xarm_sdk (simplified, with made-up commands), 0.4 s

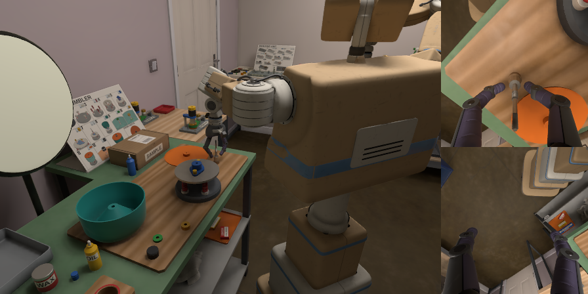R 317 -351 1156, 0 0 -100, 0 100 0, 126, tips 0 -74 146, 0 74 147. L 507 199 908, 0 0 -100, -14 99 0, 33, tips 0 25 146, 0 -24 147. Base. Camera -538 578 1495, 84 -32 -45, -36 -93 -1
right.set_servo_cartesian([316.9, -351.1, 1156.1, 179.9, -0.1, 179.9])
right.set_gripper_position(850)
right.move_thumb(0.0, -74.4, 146.1)
right.move_index(0.0, 73.6, 146.7)
left.set_servo_cartesian([507.4, 199.4, 908.2, -179.9, -0.1, -172.0])
left.set_gripper_position(220)
left.move_thumb(0.0, 24.9, 146.0)
left.move_index(0.0, -24.4, 146.8)
base.move(0.0, 0.0, 0.0)

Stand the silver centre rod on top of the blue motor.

right.set_servo_cartesian([316.8, -351.0, 1156.1, 179.9, -0.1, 179.9])
left.set_servo_cartesian([508.2, 199.5, 897.5, -179.9, 0.0, -172.0])
left.set_gripper_position(148)
left.move_thumb(0.0, 19.9, 146.0)
left.move_index(0.0, -19.4, 146.8)
